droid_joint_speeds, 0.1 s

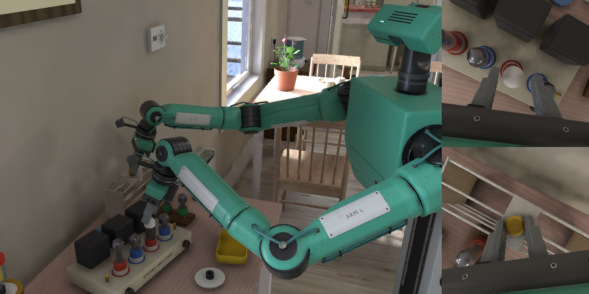R joints 64 37 -49 67 -122 81 7, 799 -363 130, 36 8 -93, 20 -98 -1, 24. L joints 64 7 -53 75 -137 93 29, 734 -15 160, 33 -13 -93, -36 -93 0, 43. Torso joints 632. Base. Camera 677 1036 806, -12 -91 -40, -99 12 1

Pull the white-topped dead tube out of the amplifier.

[0.00, 0.00, 0.00, 0.00, 0.00, 0.00, 0.00, 1.00, -0.11, 0.01, -0.07, -0.03, -0.05, -0.14, 0.00, 0.61, -0.001, 0.000, 0.000, 0.00]
